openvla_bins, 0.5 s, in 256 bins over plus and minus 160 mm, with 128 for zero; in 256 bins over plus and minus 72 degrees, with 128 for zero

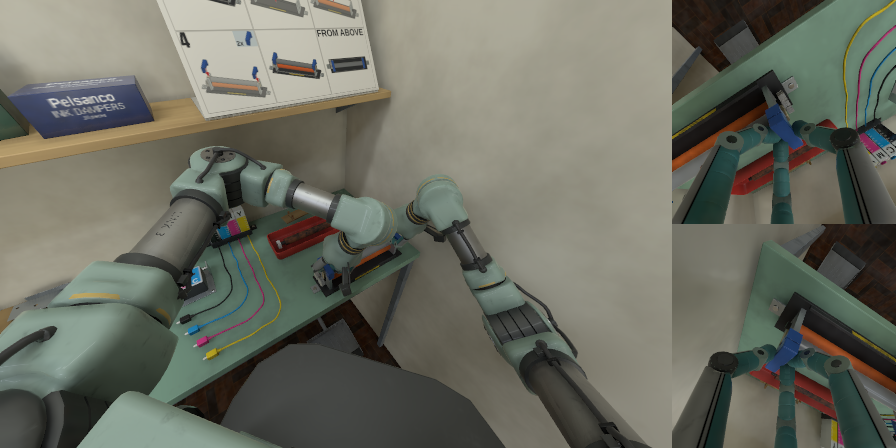R 169 28 676, -17 35 92, -86 40 -31, 11, tips 0 -19 146, 7 8 143, -7 8 143. L -21 107 587, -34 47 82, -81 29 -51, 11, tips 0 19 146, 8 -8 143, -7 -8 142. Base. Head 16 42. Camera 558, 0 -74 -67

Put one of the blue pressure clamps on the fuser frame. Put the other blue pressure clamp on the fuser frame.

128 130 130 128 128 128 60 128 111 134 145 139 135 109 140 136 128 131 130 128 128 128 32 128 142 133 136 120 132 120 120 132 128 128 128 128 128
